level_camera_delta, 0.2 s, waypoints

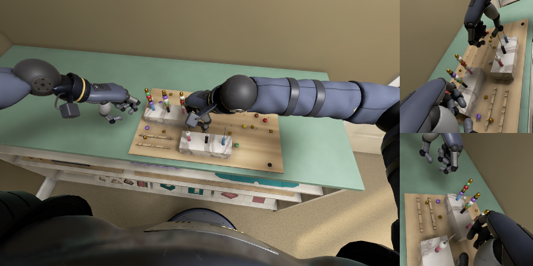R -12 457 308, -6 100 -4, -62 -1 78, 13, tips 18 27 106, 17 67 108, 6 43 74, -10 40 66, -21 40 59. L -227 448 318, 4 100 -6, -79 0 -61, 10, tips 18 -29 106, 18 -65 108, 7 -44 74, -10 -40 66, -21 -39 60. Base. Head 8 60. Camera 609, 0 86 50, 100 0 0

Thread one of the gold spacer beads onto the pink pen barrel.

R537479511499496500499t500500500i500499500m499500500r500500499l500500500 L500500500500500500501t500500500i500500500m500500500r500500499l500500500 B500500500
